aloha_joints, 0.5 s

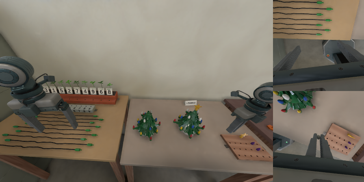R joints 112 99 -106 121 89 -97 16, 364 -573 904, 0 -1 -100, 12 -99 1, 12. L joints 137 59 -123 133 112 -82 66, 416 300 1014, 0 0 -100, 0 -100 0, 128. Torso joints 631. Base. Camera 140 -12 1373, 81 -10 -58, -12 -99 0
[2.384, 1.034, -2.145, 2.329, 1.958, -1.427, 1.150, 1.00, 1.954, 1.727, -1.849, 2.116, 1.558, -1.688, 0.272, 0.09, 0.631, 0.000, 0.000, 0.000]

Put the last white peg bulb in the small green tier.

[2.385, 1.036, -2.144, 2.330, 1.959, -1.427, 1.150, 1.00, 1.937, 1.441, -1.811, 2.271, 1.679, -1.634, 0.467, 0.08, 0.631, 0.000, 0.000, 0.000]
